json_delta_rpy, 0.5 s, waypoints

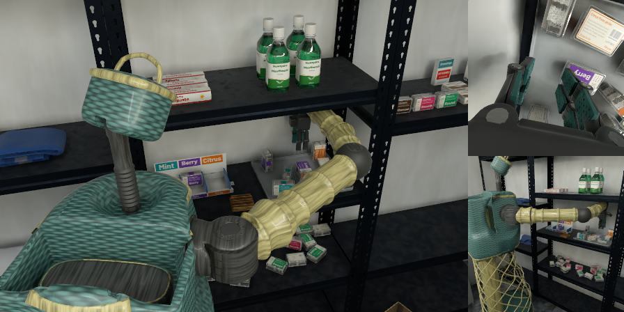R 958 -395 107, 9 0 -100, -95 -30 -8, 47. Base. Camera -702 -350 1046, 85 12 -52, 13 -99 -3

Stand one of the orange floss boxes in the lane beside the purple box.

{"arm": {"position": {"x": 20.5, "y": -17.2, "z": 4.3}, "rotation": {"roll": -5.4, "pitch": 3.6, "yaw": -2.3}}}
